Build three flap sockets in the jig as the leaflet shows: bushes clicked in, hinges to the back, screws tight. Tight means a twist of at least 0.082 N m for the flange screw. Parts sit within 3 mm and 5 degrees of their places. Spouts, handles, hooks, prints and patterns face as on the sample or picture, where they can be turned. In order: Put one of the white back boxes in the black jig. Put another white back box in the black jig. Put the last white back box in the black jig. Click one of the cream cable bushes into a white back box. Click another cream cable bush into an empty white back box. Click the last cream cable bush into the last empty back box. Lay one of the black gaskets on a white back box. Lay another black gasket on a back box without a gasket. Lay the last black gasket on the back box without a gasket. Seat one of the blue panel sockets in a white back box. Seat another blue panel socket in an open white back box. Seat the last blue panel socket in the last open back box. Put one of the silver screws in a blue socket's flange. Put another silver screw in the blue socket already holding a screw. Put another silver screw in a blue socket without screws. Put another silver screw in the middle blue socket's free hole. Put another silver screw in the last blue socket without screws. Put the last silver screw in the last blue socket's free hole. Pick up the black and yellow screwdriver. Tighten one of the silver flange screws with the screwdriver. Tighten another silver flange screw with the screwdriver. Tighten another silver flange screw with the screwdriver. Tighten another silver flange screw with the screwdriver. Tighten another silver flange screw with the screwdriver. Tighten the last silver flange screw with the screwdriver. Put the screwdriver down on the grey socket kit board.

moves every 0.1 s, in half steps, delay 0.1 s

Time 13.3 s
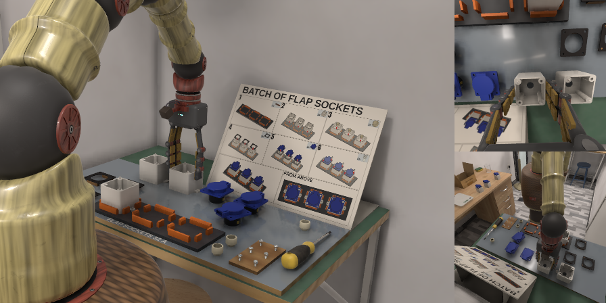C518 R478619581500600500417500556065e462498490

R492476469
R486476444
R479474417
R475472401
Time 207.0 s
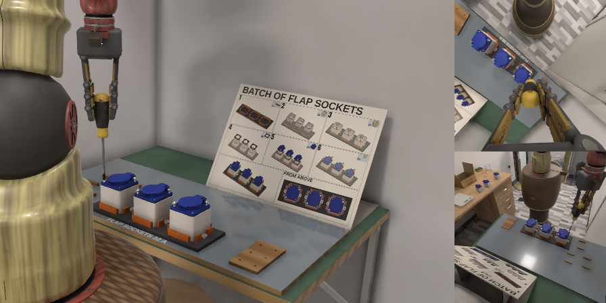C518 R433572543500600500403500474030e440451452

R499494494500386500500
R501496494500386500500
R501496496500384500500
R501496496500384500500
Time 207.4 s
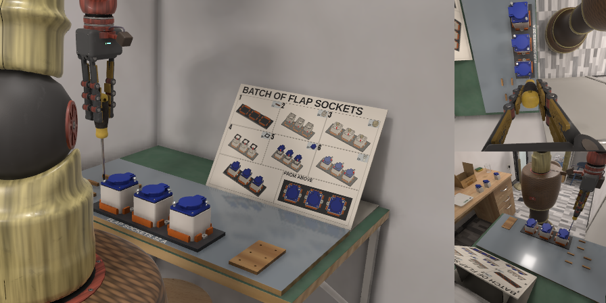C518 R433572542500600500452500412030e440451451

R501494496500386500500
R501494496500386500500
R501496496500384500500
R501496496500384500500
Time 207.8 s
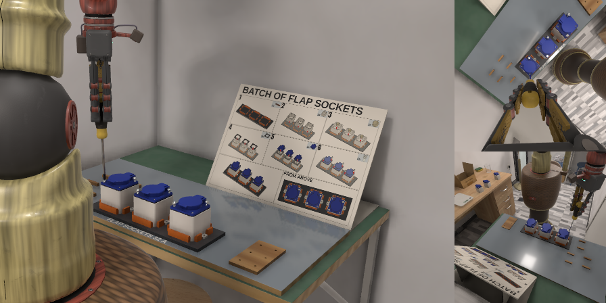C518 R433572542500600500530500405030e440450451

R501498496500392502500
R501502496500430502500
R502508498500478500500
R502506498500540500500
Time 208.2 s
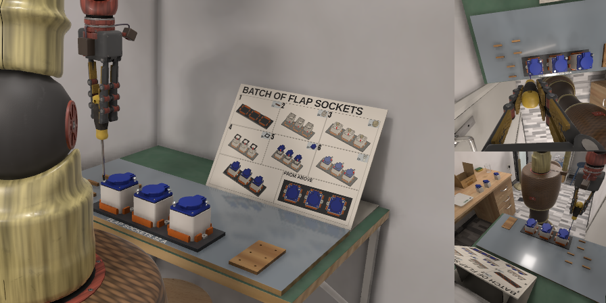C518 R433573542500600500579500439030e440451451

R499504496500586500500
R499502496500610500500
R499502496500616500500
R500502498500618502500
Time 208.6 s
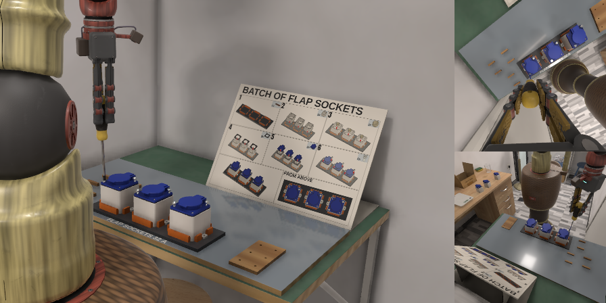C518 R433573542500600500533500406030e440451452

R500502498500618502500
R500502498500616500500
R500502498500616500500
R500502498500616500500
